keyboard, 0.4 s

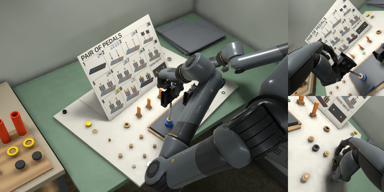R 296 1033 1156, 0 100 0, -86 0 50, 17, tips 17 23 108, 26 70 109, 6 43 75, -13 40 67. L 92 825 852, -12 99 -2, 66 6 -75, 7, tips 17 -29 108, 25 -59 109, 6 -45 63, -13 -42 57. Base. Camera 1045, 0 71 71, 100 0 0

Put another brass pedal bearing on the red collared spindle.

R> index 0 1 0 L> d5 f3 x7
